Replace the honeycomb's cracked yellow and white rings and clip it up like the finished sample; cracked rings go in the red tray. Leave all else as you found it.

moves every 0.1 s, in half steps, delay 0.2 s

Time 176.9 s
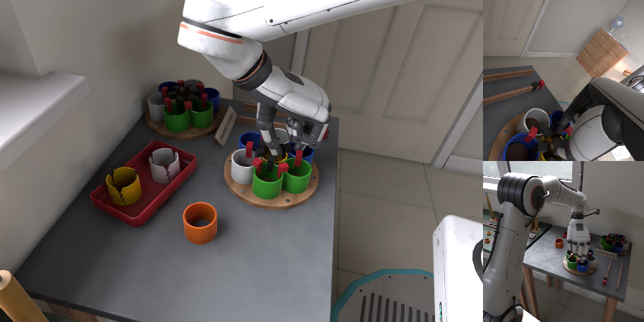C542 R531599374506600502596494527015t521540677i521592678m510561599r486557589l469556581e593506333

R525496538500464500500m500501503r500500502l501500501
R532496547500462500500
R536498550500464500500m500501502
R535498552502464501500m500502502
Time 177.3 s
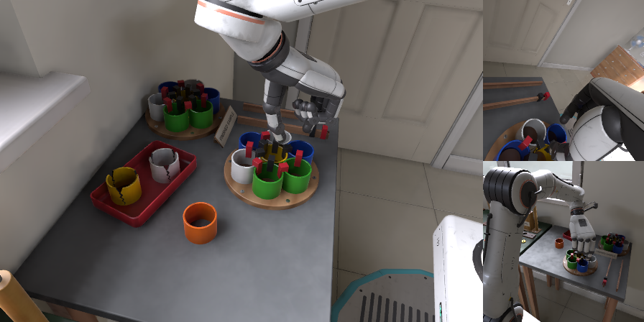C542 R535594380505600503586494550022t521535677i522598678m509560603r486557593l470556584e602501331

R534500550502464501500
R536504550502464501500m500501501
R534514550502464501500
R531522546502464501500
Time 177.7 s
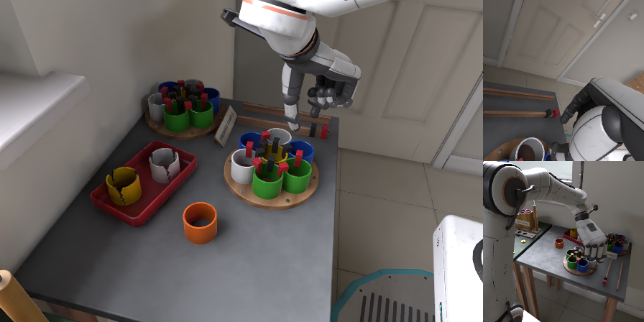C542 R542594392504600503569495572023t521535677i522598678m509562605r486557593l470555584e613498329

R530530542502464501500
R527534539502464501500
R522534533502464501500
R519530525502466501500
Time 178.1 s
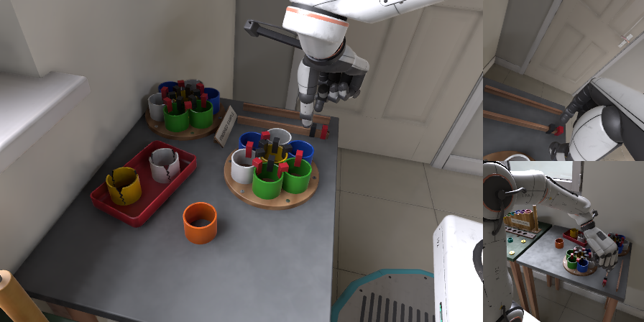C542 R548600402503600504547495588023t521535677i522598678m509562605r486557593l470555584e622496327

R513518513504478501500
hold
hold
hold
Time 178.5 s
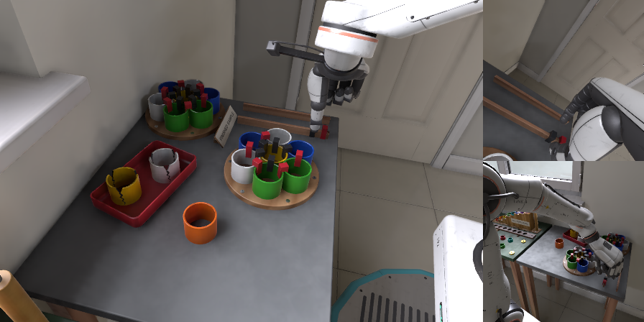C542 R551605406502600505528494596023t521535677i522598678m509562605r486557593l470556584e626495326

R502516501500500500500t500502500i499498500
R502532501t500508500i500492500
R502536501t500512500i500488500
R500530500t500503499i500496499
